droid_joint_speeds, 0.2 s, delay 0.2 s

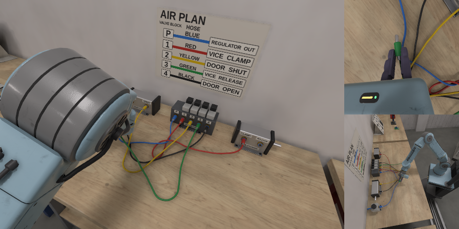R joints 1 43 39 110 -118 -12 -121, 525 352 94, 17 68 -71, 98 -5 18, 13. Torso joints 480. Base. Camera 326 -166 571, 56 57 -60, 76 -65 8

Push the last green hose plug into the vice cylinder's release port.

[0.31, 0.04, 0.01, -0.10, -0.07, 0.27, -0.20, 1.00, 0.000, 0.000, 0.000, 0.00]
